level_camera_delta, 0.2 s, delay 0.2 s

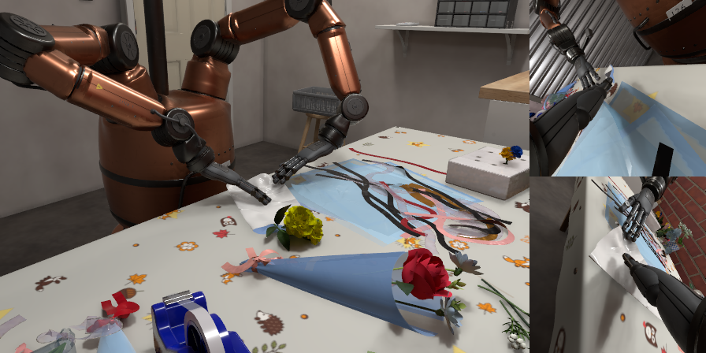R -79 410 897, 1 100 0, 99 -1 11, 26, tips 47 87 62, 23 121 81, 4 130 84, -15 122 82. L 99 398 1017, -10 99 -6, 86 12 49, 25, tips 46 -87 62, 22 -120 81, 4 -129 85, -15 -121 82. Camera 1148, 0 35 94, 100 -1 0

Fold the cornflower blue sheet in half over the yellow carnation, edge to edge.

R488501495500500501498t499500500i500500500m500497504r500500500 L500500500500500500499t500500500i500500499m500501500r500501501
